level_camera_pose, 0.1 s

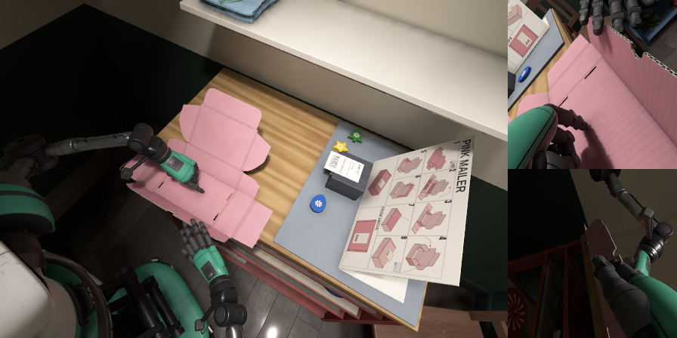R -85 802 185, 8 73 68, -74 -41 53, 29, tips 55 104 74, 27 144 97, 5 153 102, -22 144 98, -40 123 85. L -177 778 388, 8 99 15, -87 0 50, 73, tips 15 13 122, 15 -107 123, 6 -44 74, -10 -40 66, -21 -39 60. Base. Camera 1640, 5 87 50, 100 -6 0
R479701296508573568426459553029t500500500i500500500m500500500r500500500l500500500 L456694347508599515413500550073t500500500i500500500m500500500r500500500l500500500 B500500500

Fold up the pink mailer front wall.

R479703296507573568427457554029i500500501r503499500l500501498 L455697347506599514414498550058t504495501i503515504
